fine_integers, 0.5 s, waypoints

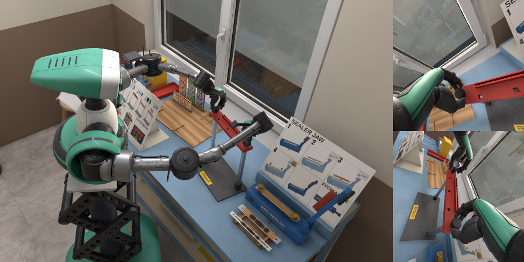R 619 -30 323, 0 1 -100, 9 100 1, 26, tips 15 26 125, 24 67 125, 6 67 125, -9 40 66, -21 39 59. L 537 206 322, -1 0 -100, -80 -60 0, 27, tips 15 -26 124, 24 -67 125, 6 -68 125, -10 -40 66, -21 -39 59. Base. Camera 202 -1042 1317, 14 73 -66, 99 -15 4
61929,-3018,32292,1401,31384,86,2569,1510,2639,12452,2397,6739,12522,614,6678,12526,-946,3994,6630,-2135,3929,5937,53690,20610,32196,28084,-14072,-94,2692,1481,-2563,12422,2358,-6743,12525,613,-6766,12482,-968,-4048,6608,-2129,-3877,5924,0,0,0

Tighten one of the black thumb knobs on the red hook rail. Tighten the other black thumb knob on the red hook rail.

62016,-3071,32289,10605,29537,-7,712,1644,4191,12058,2311,6081,12394,620,6008,12329,-947,3994,6330,-2085,3929,5687,53745,20596,32192,22672,-21723,-8,1659,1587,-3480,12253,2360,-6187,12531,612,-6314,12403,-970,-4053,6455,-2120,-3920,5821,0,-7,-3
